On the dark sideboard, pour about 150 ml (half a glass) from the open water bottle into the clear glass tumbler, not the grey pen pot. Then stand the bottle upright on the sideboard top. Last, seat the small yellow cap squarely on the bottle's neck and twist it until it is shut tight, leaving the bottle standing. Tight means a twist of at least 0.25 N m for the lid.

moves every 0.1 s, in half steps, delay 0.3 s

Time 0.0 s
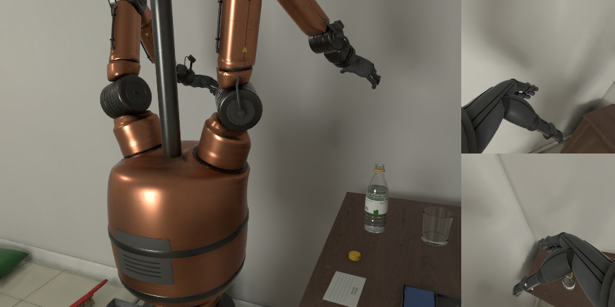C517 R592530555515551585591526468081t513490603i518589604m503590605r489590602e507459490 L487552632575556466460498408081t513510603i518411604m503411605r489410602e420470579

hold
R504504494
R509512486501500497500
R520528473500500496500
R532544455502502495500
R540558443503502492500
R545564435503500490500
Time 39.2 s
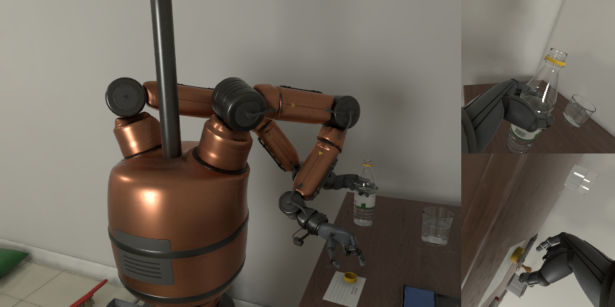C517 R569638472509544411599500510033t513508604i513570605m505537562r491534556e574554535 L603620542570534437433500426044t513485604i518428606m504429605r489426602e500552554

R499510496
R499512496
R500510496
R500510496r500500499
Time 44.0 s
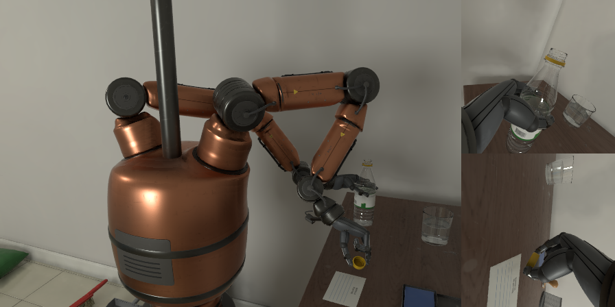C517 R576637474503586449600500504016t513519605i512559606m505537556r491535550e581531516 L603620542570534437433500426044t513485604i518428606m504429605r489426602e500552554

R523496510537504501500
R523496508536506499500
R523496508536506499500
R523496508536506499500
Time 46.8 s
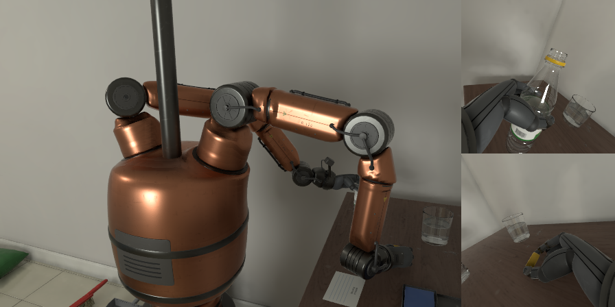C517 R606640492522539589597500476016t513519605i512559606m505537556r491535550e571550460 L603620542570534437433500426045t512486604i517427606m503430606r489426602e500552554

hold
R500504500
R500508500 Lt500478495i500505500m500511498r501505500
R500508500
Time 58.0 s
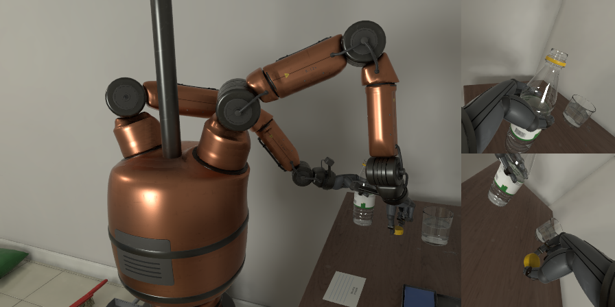C517 R605619493500600500574501567016t513519605i512558606m505537556r492535550e572501490 L603620542570534437433500426044t513485604i517428606m504430606r489426602e500552554

R498414507501466502500
R497414514501466502500
R497416520500466500500
R498422533500466500500
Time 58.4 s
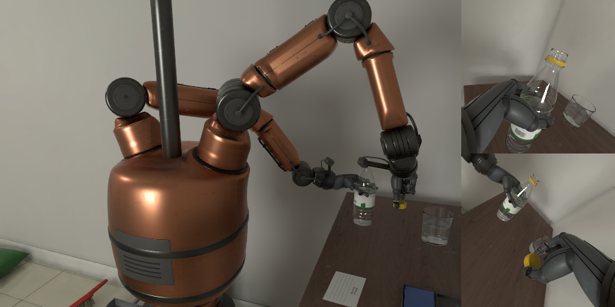C517 R605601493500600500555500584016t513519605i512558606m505537556r492535550e563488490 L603620542570534437433500426044t513485604i517428606m504430606r489426602e500552554

R496428545501466502500
R495440558501466502500
R495452569500466500500
R494468578500466500500
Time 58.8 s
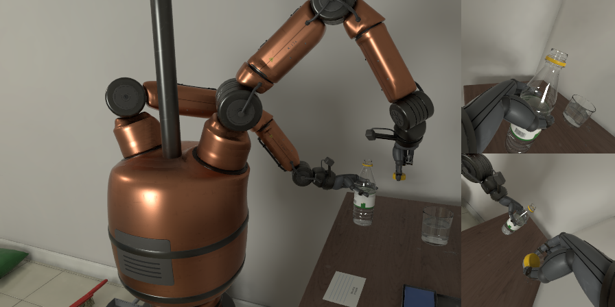C517 R605584500500600500532500595016t513519605i512558606m505537556r492535550e555479492 L603620542570534437433500426044t513485604i517428606m504430606r489426602e500552554

R494480584500466500500
R493492586501466502500 Lt501479496
R493500586501466502500
R493504586502466499500
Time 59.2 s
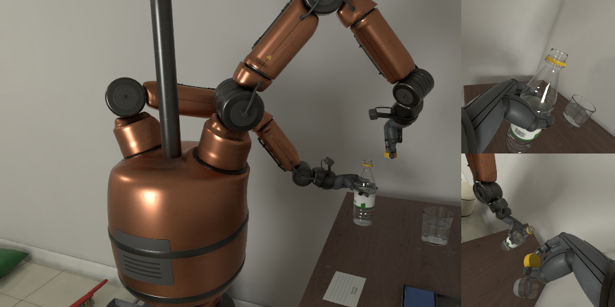C517 R603576516500600500507500600016t513519605i512558606m505537556r492535550e551476495 L603620542570534437433500426044t513485604i517428606m504430606r489426602e500552554

R493506586502466499500
R492512585500466500500
R493520580500468500500
R496532555500478500500
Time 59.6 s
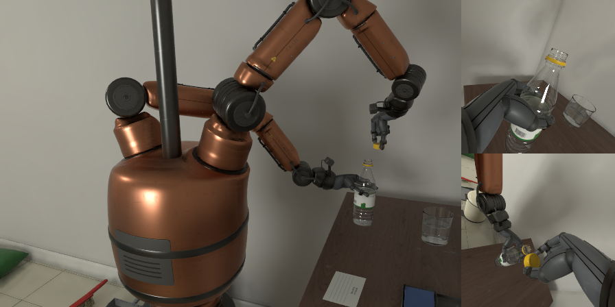C517 R602577534499600500482500598016t513519605i512558606m505537556r492535550e555479502 L603620542570534437433500426044t513486604i517428606m504430605r489426602e500552554

R496540529500486500500
R497534510
R500524500
R499514498
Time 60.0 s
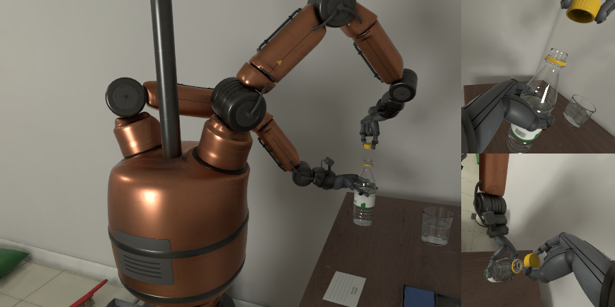C517 R600583547499600500465500594016t513519605i512558606m505537556r492535550e560484509 L603620542570534437433500426044t513486604i517428606m504430605r489426602e500552554

R500508500
hold
hold
hold
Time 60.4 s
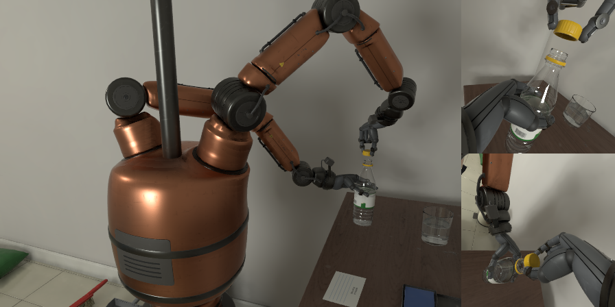C517 R600587547499600500464500593016t513519605i512558606m505537556r492535550e562486510 L603620542570534437433500426044t513486604i517428606m504430605r489426602e500552554

R500502500
R502506499501500497500
R502510499
R501510497
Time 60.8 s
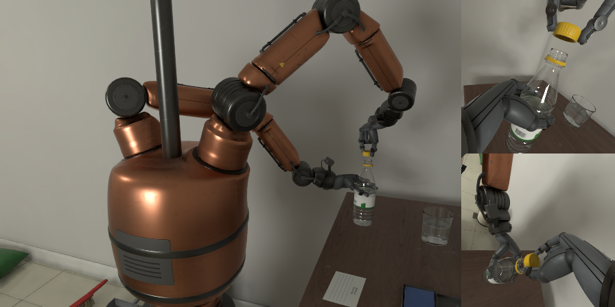C517 R600587547499600500464500593016t513519605i512558606m505537556r492535550e562487510 L603620542570534437433500426044t513486604i517428606m504430605r489426602e500552554

R501510497
R500508500 Lt499478495i501505500r500505500
R498506501
R498506501
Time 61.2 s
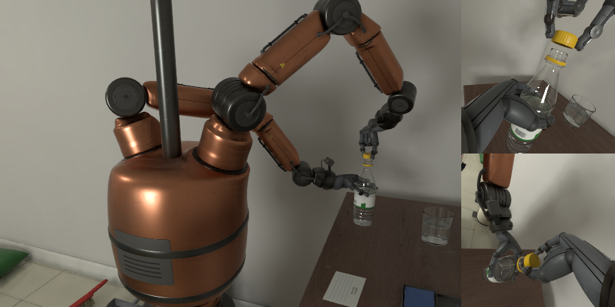C517 R601590547500600500464500593016t513519605i512558606m505537556r492535550e563488511 L603620542570534437433500426044t513486604i517428606m504430605r489426602e500552554

R500506500
R500506500
R500506500
R500506500
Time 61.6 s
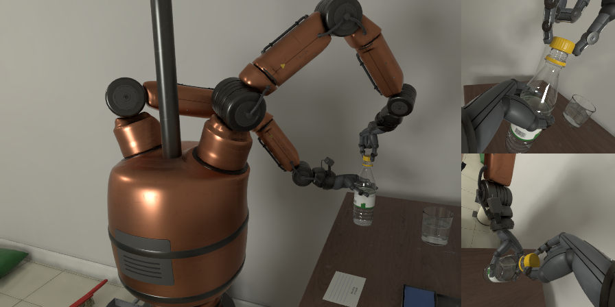C517 R601591547500600500464500593016t513519605i512558606m505537556r492535550e564489511 L603620542570534437433500426044t513485604i518428606m504430605r489426602e500552554

R500506500
R500506500
R497506499
R500498500
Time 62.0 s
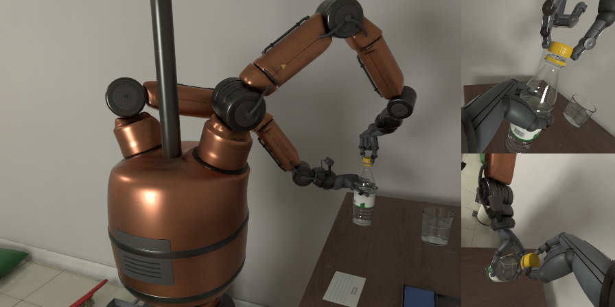C517 R601593547500600500464500593016t513519605i512558606m505537556r492535550e565490511 L603620542570534437433500426043t513485604i518428606m504430605r489426602e500552554

hold
R500500500
hold
hold
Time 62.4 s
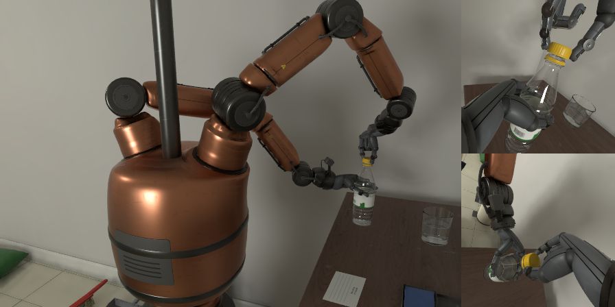C517 R601593547500600500464500593016t513519605i512558606m505537556r492535550e565490511 L603620542570534437433500426043t513485604i518428606m504430605r489426602e500552554

hold
R500500500500544500500t500508498i502492498
R501500502500586500500t500512497i502488496m500501499r500501499 Lt500480496i500505500r501506500
R500500500500592500500t501513497i502487496m500501498r500501498
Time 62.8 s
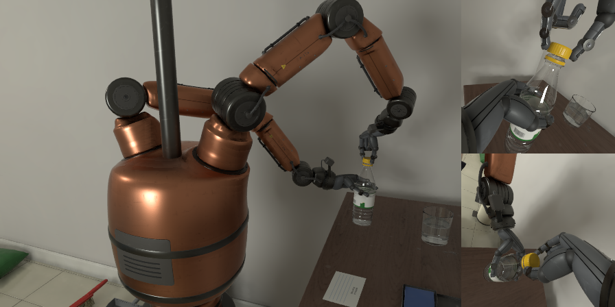C517 R601593547500600500464500593016t513519605i512558606m505537556r492535550e564490511 L603620542570534437433500426043t513485604i518428606m504430605r489426602e500552554

R502500499500580500500t502514497e478474472
R502500499502572499500m500500498r500501498
R502500499500564500500
R500500500500558500500e483484517
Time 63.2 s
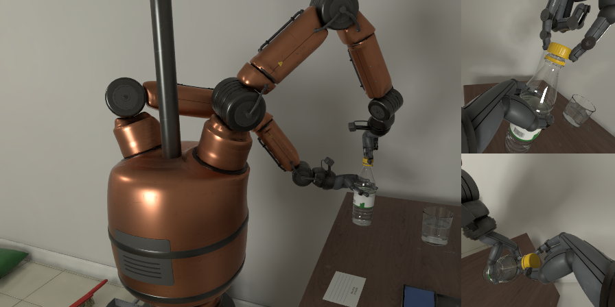C517 R601593547500600500524500597016t511519604i513557605m505538554r492536548e559483506 L603620542570534437433500426043t513485604i518428606m504430605r490426602e500552554

R500500500500554500500e479484545
R500500500500554500500
R502500499500560500500e470490572
R504500499499566498500
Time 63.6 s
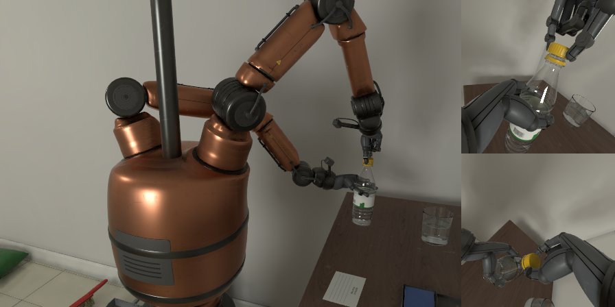C517 R601593547500600500563500578016t511519604i513557605m505537553r492536547e556480509 L603620542570534437433500426043t513485604i518428606m504430605r490426602e500552554

R504498500499568498500t504514497i501488497
R504500499499578498500
R501500497500590500500
R502498499499596498500
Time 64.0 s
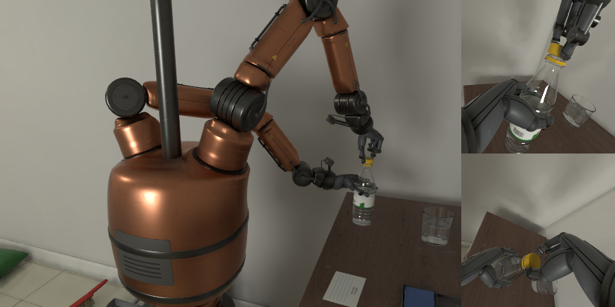C517 R601593547500600500591500542016t511519604i513557605m505537553r492536547e548478525 L603620542570534437433500426043t512485604i518428606m504430605r490426602e500552554

R503498501501596497500
R501498504503594497500e393608656
R501496504501598497500e411632629 Lt502480496m500511498
R503496501499606498500
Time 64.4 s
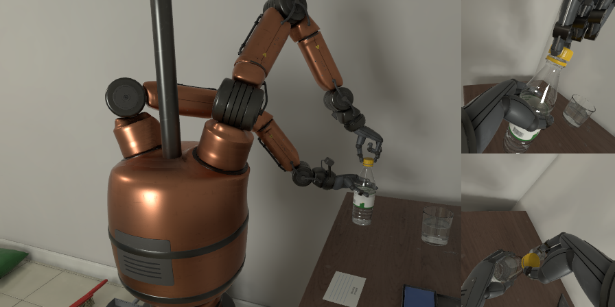C517 R602593546499600500597501476016t513519604i513557605m505537553r492536547e530487555 L603620542570534437433500426043t512485604i518428606m504430605r490426602e500552554

R500498500499610498500
R497500499500608500500e534584521
R498500494501608502500 Lt499476494i500509499m500515497
R498498494500600500500
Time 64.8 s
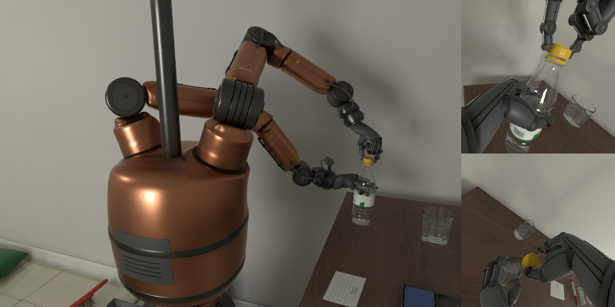C517 R602593547501600501554500416016t513519604i513557605m505537553r492536547e518515576 L603620542570534437433500426043t514485604i518428606m503430605r490427602e500552554

R497498497500562500500
hold
hold
hold
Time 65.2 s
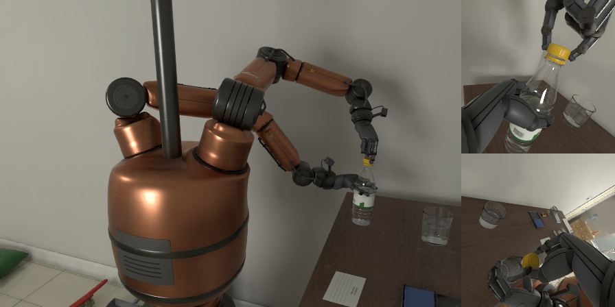C517 R602594547501600500491500400016t513519604i513558605m505537553r492536547e529524575 L603620542570534437433500426041t514484604i518430605m503431605r490427602e500552554

Rt502509498i501491498
Rt500503500i500497500
Rt500499500i500501500
Rt500497500i500503500
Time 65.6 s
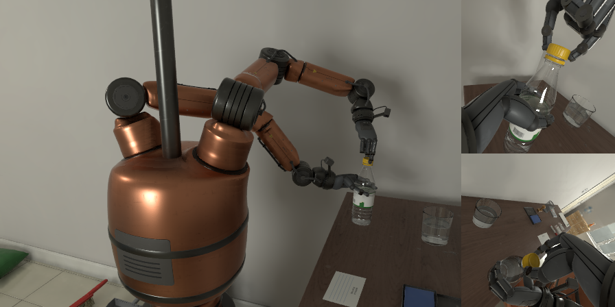C517 R602594547501600500490500400016t513519604i513558605m505537553r492536547e530523575 L603620542570534437433500426041t513484604i518430605m503431605r490427602e500552554

Rt500495500i500505500
Ri500506500m500499504r500499504
Ri500504500m500499506r500498505
Rt500499500m500499506r500498506
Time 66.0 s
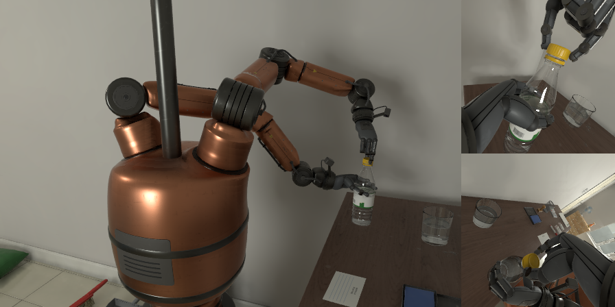C517 R602593547501600500490500400022t512515605i513562606m505537553r492536547e530523575 L603620542570534437433500426041t513484604i518431605m503431605r490427602e500552554

R499498498500498500500t500495500i500505500m500500505r500499504
R499494498501484502500t500489500i500511500r500499503
R500490500499470503500t500494500i500505500r500500502
R498486501498462501500t500486500i500513500m500500501
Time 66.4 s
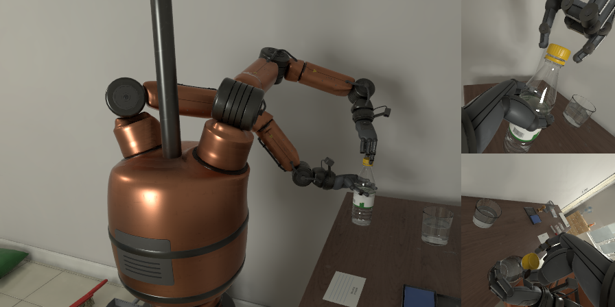C517 R602593546501600500491500400026t512513605i513566606m505536560r492534553e530523575 L603620542570534437433500426041t513484604i518431605m503431605r490427602e500552554

R498486501500462500500t500483498i500514499
R500486500502462499500i500514498
R499488498500464500500
R499490498500464500500
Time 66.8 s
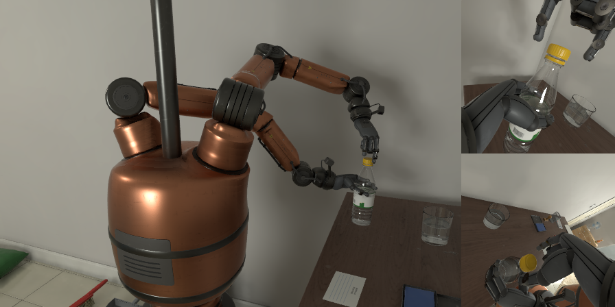C517 R602591547499600500519500402054t512494604i512584605m505536562r492534555e524519576 L603620542570534437433500426041t513484604i518431605m503431605r490427602e500552554

R498492501500466500500
R498494501500480500500
hold
hold
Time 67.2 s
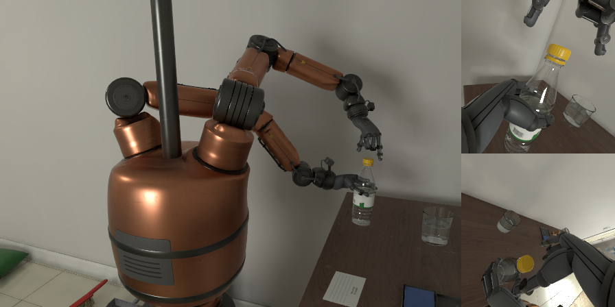C517 R602589547499600501541501409061t512489603i512588604m505536562r492534555e520512575 L603620542570534437433500426041t513484604i518431605m503431605r490427602e500552554

hold
hold
hold
Ri502501500m500500506r500499502
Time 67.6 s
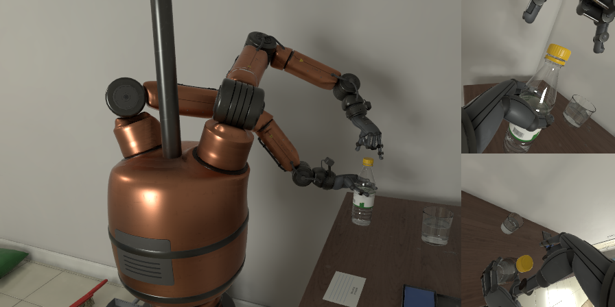C517 R602589547499600500544501410061t512489603i512589604m505536562r492534555e519512575 L603620542570534437433500426041t513484604i518431605m503431605r490427602e500552554

Ri503501500m499506522r500497514
R499500498500498500500i504501500m498527538r498514538
Ri504500500m499547535r497542544
Rm500542520r497555530
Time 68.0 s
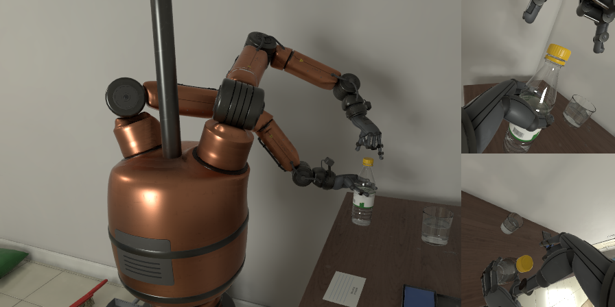C517 R602589547499600500544501410061t512489603i514589604m505536570r492532559e519512575 L603620542570534437433500426041t513484604i518431605m503431605r490427602e500552554

Rm499526505r500538511 Li500506500m501515497r499505499
Rm499514500r501519500
R500498500r501510499
hold
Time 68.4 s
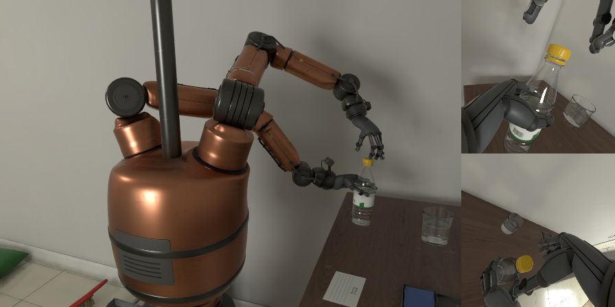C517 R602589546499600500544501410081t512489603i518586605m504582605r489581604e519512575 L603620542570534437433500426041t513484604i518431605m503431605r490427602e500552554

L500502500
L500504500
hold
hold
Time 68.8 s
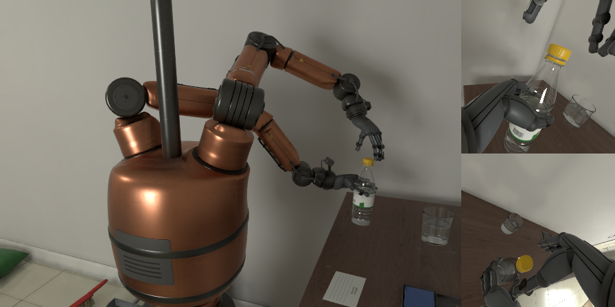C517 R602589546499600500544501410081t512489603i518586605m503589605r490590603e519512575 L603620542570534437433500426041t513484604i518431605m503432605r489428602e500552554

L499506498
hold
L497506499t498477494m501514497r500506500
R500502500t500518502i500490500m500488500r500488499
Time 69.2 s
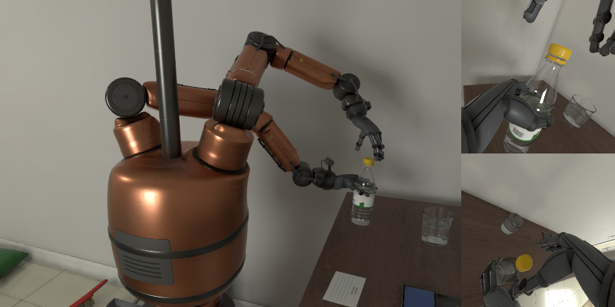C517 R602589546499600500544501410081t512489603i518586605m503590605r490590603e519512575 L603620542570534437433500426040t514484604i518431605m504432605r489428602e500553554

R500506500499500498500 L500508500
R500510500i500491500m500488500r500490499 L499508498
R501514502t500510500i500491499m500488500r500488500
R501516502t500504500i500490500m500488500r500487500
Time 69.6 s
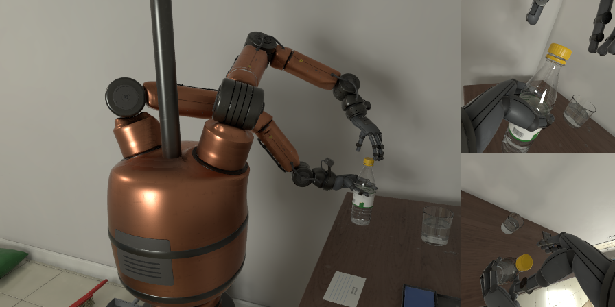C517 R602589546500600500544500410065t512501605i518577606m503581605r490581602e519512575 L603621543570534437433501426040t514484604i518431605m504432605r489428602e500553554

R501516502t500505500i500491500m500493500
R500514500t500504500m500495500
R500510500m500497500
R500506500t500503500
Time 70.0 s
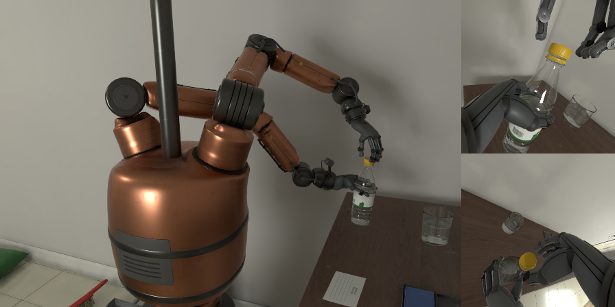C517 R601592547500600500544500410045t512510605i518567606m503568605r490567602e519514576 L603621542570534437433501426040t514484604i518431605m504432605r489428602e500553553

Rt501504499i500497499
Rt500501500i500499500 L497508499
Rt500505500i500495500m500495500r499495500
Ri500495500
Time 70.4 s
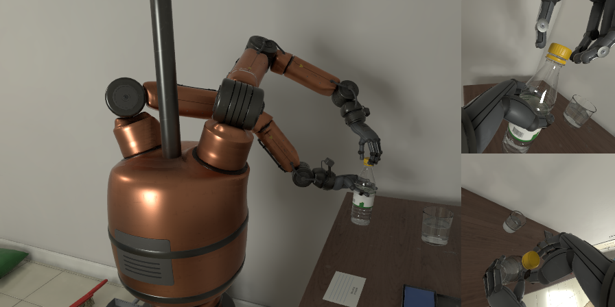C517 R601594547500600500544500410038t512514605i518564605m503565605r490566602e520515576 L603621542570534437433501426040t514484604i518431605m504432605r489428602e500553553

Rt500505500i500495500m500495500r500495500
Rt500505500i500499500m500495500r500495500 Lt497477494r501506500
Rt500500499m500495500r500495500
Rt500499500m500495500r500495500
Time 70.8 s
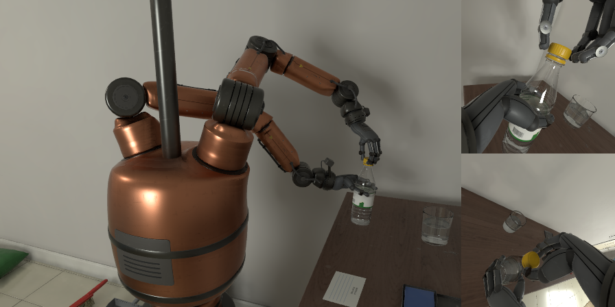C517 R601594547500600500544500410029t512518605i518560605m503560605r489561602e520515576 L603621543570534437433501426040t514484604i518431605m504432605r489428602e500553554

Rt500506499i500496499m500499499r500495500 L499508498
Rt502518496i500490498m500497499
Rt502520495i500490498
Rt502520494i499488497m500495498
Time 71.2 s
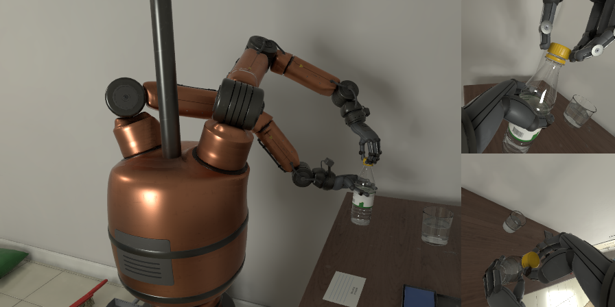C517 R601594547500600500544500410027t512518605i518560605m503557606r489555602e520515576 L603621543570534437433501426040t514484604i518431605m504432605r490428602e500553554

Rt501520494i499487497m501493498
Rm501493497
hold
hold
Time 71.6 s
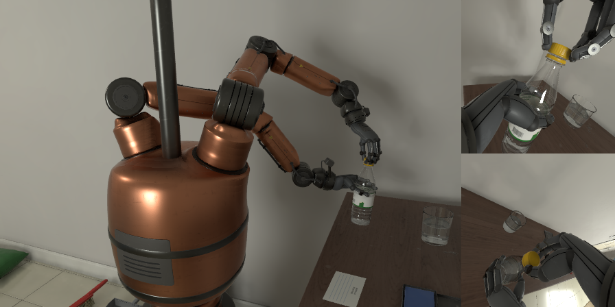C517 R601594547500600500544500410024t513522604i518560605m503557605r489553602e520515576 L603621542570534437433501426040t514484604i518431605m504432605r490428602e500553553

hold
R502500499
Rt502521493i499486496
hold
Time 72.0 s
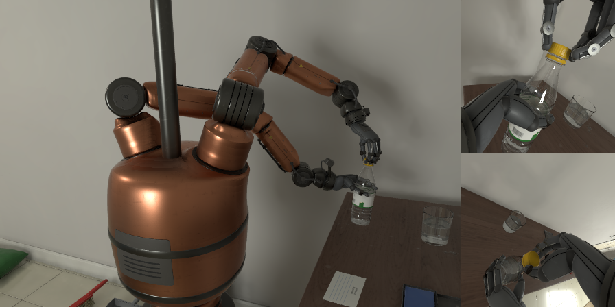C517 R601594547500600500544500410024t513522604i518560606m503557605r489553602e520515576 L603621543570534437433501426040t514484604i518431605m504432605r490428602e500553553

Rt502522493
hold
Ri499486496
R500500500500512500500
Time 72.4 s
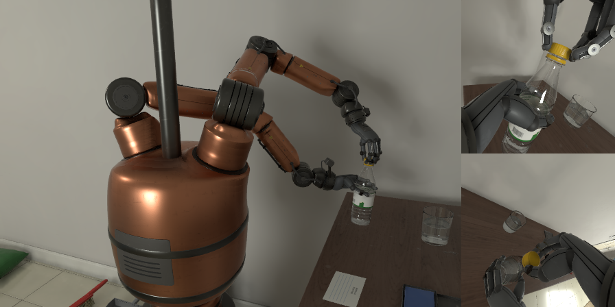C517 R602594547500600500544500410024t513522604i518559605m503557605r489553602e520515576 L603621542570534437433501426040t514484604i518431605m504432605r490428602e500553553

R501500502500532500500
R503502501500546500500
R503500501500552500500
R500500500500552500500t504524491i499485495m500492497
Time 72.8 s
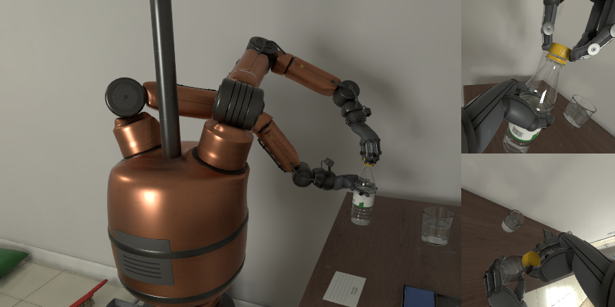C517 R601594547500600500534500406024t512522604i518559605m504557605r489553602e521517576 L603621542570534437433501426040t514484604i518431605m504432605r490428602e500553553

R501502502500552500500t505526490i499484495 L497510499
R503500501502552499500
R503500501502552499500e542522488 L499508498
R502500499501550502500t505527490i500482495m500491497
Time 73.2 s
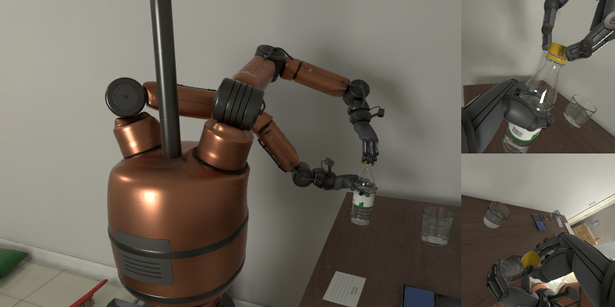C517 R602594547500600499497499400024t511522604i517559605m503557605r489553602e529523575 L603621543570534437433501426040t514484604i518431605m504432605r490428602e500553554

R502502499501550502500
R503502501502552499500t505527489
R503500501502552499500
R501500502502552499500 L497510499
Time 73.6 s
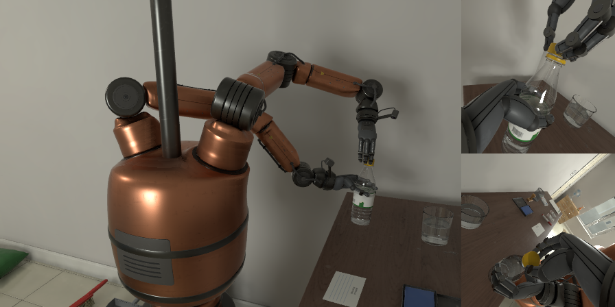C517 R602594547500600499460499408023t511522604i518559605m503557605r489553602e538526572 L603621543570534437433501426040t514484604i518431605m504432605r490429602e500553553

R501502502502552499500t509527490m501491497
R502502499502552499500
R502500499502552499500t512526490
R503500501502544499500e525506482
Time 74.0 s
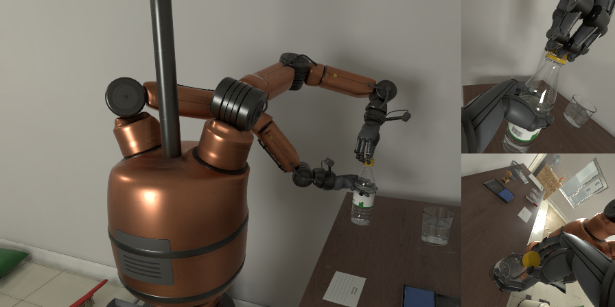C517 R602594547500600499428500430022t507523604i520558605m503557605r489553602e547528567 L603621543570534437433501426039t513484604i518431605m505433605r490429602e500553554

R503502501502532499500t515527489
R502500499500522500500
R500500500500498500500
Rt517527489i496483494m500490496
